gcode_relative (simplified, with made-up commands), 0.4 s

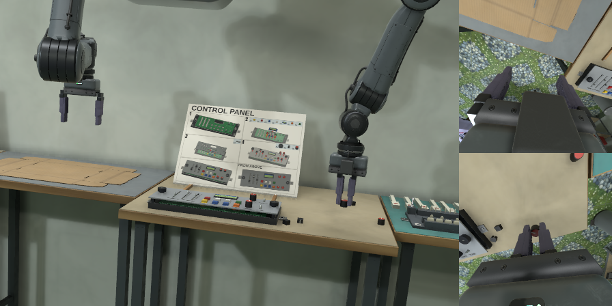R 100 -478 80, 0 0 -100, -26 -97 0, 18. L 253 299 215, 0 0 -100, 0 -100 0, 94. Base. Camera -1247 -235 401, 99 5 -16, 7 -99 8

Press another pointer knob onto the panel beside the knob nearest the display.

T1 G91 G1 X34.7 Y87.6 Z13.8 A-0.2 B-0.1 C-24.8 S0.0
